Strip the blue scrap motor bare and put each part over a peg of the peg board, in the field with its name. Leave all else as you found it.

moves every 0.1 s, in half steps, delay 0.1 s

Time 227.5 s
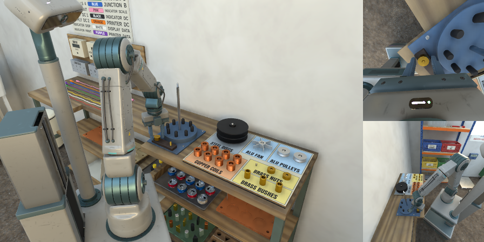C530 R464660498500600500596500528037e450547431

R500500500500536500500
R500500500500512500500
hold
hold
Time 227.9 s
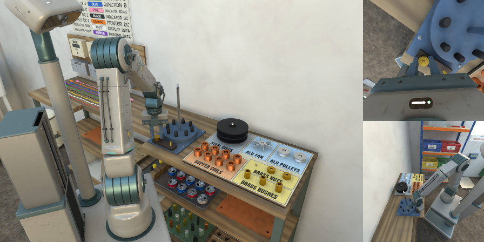C530 R464660498500600500600500503027e448547431

R500500500500454500500
R500500500500408500500
R500500500500388500500
R500500500500388500500
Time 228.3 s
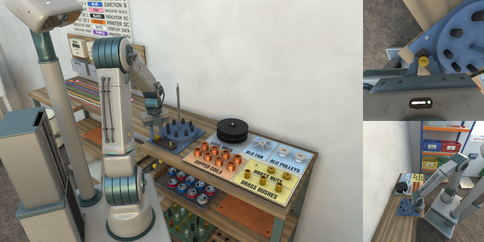C530 R464660498500600500590500544027e449547431

R500500500499388502500
R500500500499388502500
R500500500499386502500
R502500501499386502500
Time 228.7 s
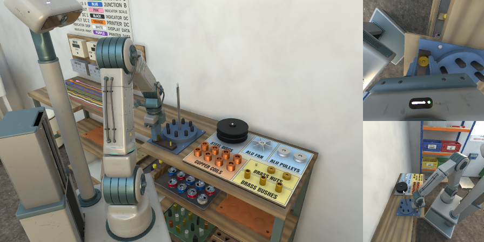C530 R464660498500600500528500596027e452547430

R502500501499388502500
R502500501500388500500
R501500503500386500500
R501500503500386500500
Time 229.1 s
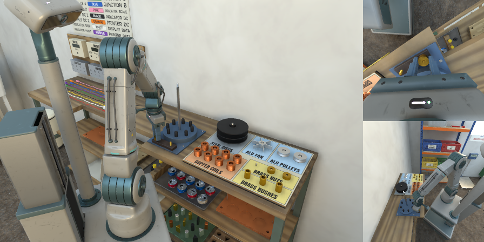C530 R464660498500600500447500585027e454547430

R501500503500388500500
R501500503500388500500
R501500503499386502500e504500502
R501500503499386502500
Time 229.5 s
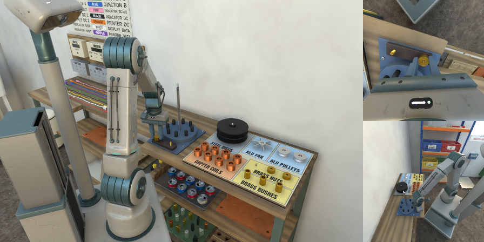C530 R464660498500600500402500518027e457547429

R499500502500388500500
R499500502501388503500
R499500502499386502500
R499500502499386502500
